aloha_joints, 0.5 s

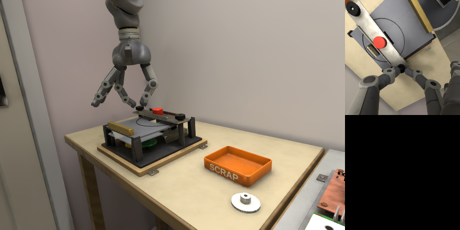R joints 18 23 33 100 -36 73 -128, 585 66 923, 0 -3 -100, -62 79 -2, 11, tips 0 -18 176, 30 119 161, 0 16 178, -30 121 160. Torso joints 625. Camera 138 -383 1028, 79 56 -25, 57 -82 -7
[0.322, 0.405, 0.578, 1.737, -0.632, 1.280, -2.241, 0.07, 0.000, -0.018, 0.176, 0.030, 0.119, 0.161, 0.000, 0.016, 0.178, -0.030, 0.121, 0.160, 0.625]

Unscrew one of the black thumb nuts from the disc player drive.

[0.175, 0.386, 0.394, 1.723, -0.553, 1.274, -1.290, 0.08, 0.000, -0.019, 0.176, 0.030, 0.124, 0.156, 0.000, 0.017, 0.178, -0.030, 0.125, 0.157, 0.625]
